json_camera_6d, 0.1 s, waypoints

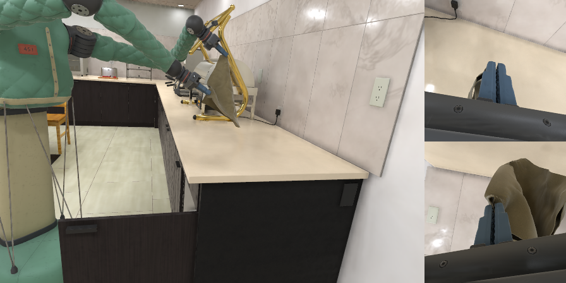R -22 -246 1322, 81 52 28, -37 8 92, 2. L 66 -454 1363, 73 53 43, 33 28 -90, 2. Camera 1248, 8 -96 -28
{"right": {"position": [-0.022, -0.246, 1.322], "rotation": [-0.458, 0.851, -0.258, -0.374, 0.079, 0.924], "gripper": 0.002}, "left": {"position": [0.066, -0.454, 1.363], "rotation": [0.602, -0.797, -0.033, 0.327, 0.284, -0.901], "gripper": 0.002}}

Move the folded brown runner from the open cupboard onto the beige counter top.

{"right": {"position": [0.005, -0.259, 1.306], "rotation": [-0.354, 0.830, -0.430, -0.469, 0.241, 0.850], "gripper": 0.000}, "left": {"position": [0.065, -0.466, 1.397], "rotation": [0.588, -0.807, -0.045, 0.321, 0.284, -0.903], "gripper": 0.001}}
